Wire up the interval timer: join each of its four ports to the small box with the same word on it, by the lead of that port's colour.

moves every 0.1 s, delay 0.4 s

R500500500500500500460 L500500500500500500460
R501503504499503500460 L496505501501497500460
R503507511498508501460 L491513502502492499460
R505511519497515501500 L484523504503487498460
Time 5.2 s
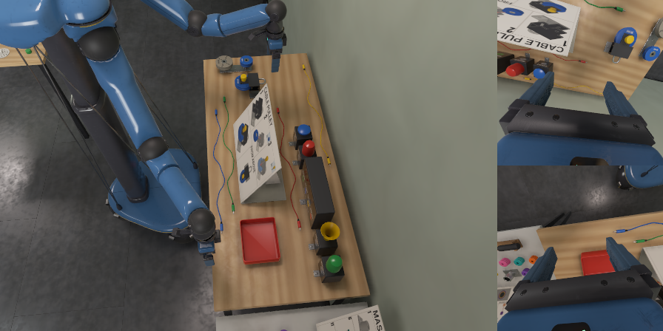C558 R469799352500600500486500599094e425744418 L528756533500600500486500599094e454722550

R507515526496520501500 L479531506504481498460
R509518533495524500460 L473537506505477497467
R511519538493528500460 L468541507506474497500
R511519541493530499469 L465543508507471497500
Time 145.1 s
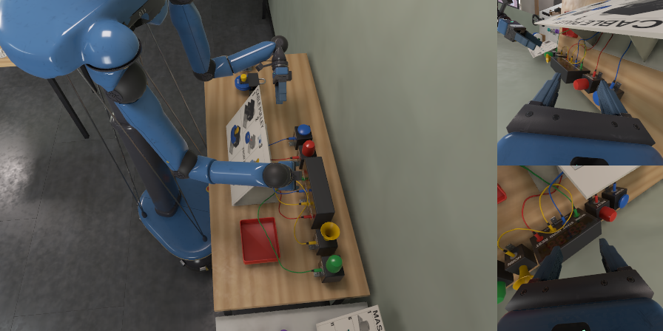C558 R546780413537580546500450586070e450754410 L537780501504556417491583555070e459758526

hold
hold
hold
hold
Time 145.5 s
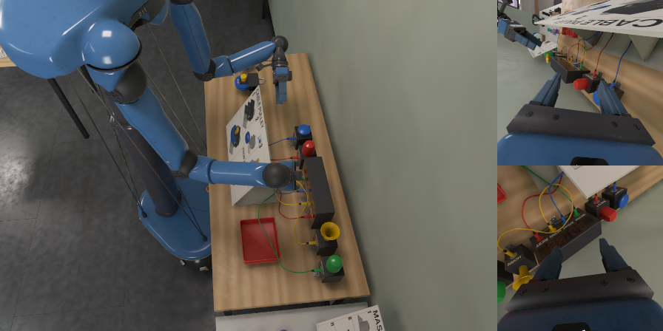C558 R546780413537580546500450586070e450754410 L537780501504556417491583555070e459758526

hold
hold
hold
hold
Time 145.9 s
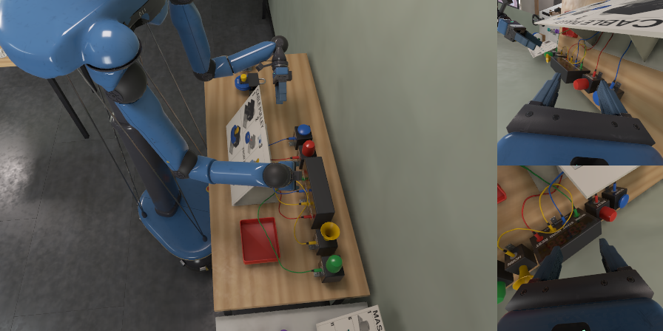C558 R546780413537580546500450586070e450754410 L537780501504556417491583555070e459758526

done
